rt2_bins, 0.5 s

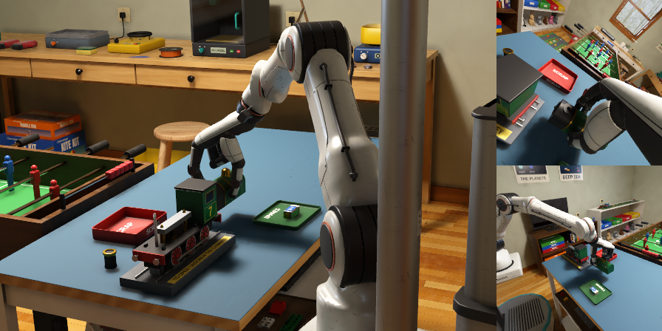R 649 -417 867, -1 1 -100, 99 16 -1, 48, tips 21 29 177, 34 98 178, 9 98 178, -15 61 79, -31 60 72. Base. Camera -428 1000 1482, 55 -78 -30, -83 -56 -3

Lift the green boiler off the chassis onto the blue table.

0 128 126 91 128 128 128 193 128 128 128 128 128 128 128 128 128 128 128 128 128 128 128 128 128 128
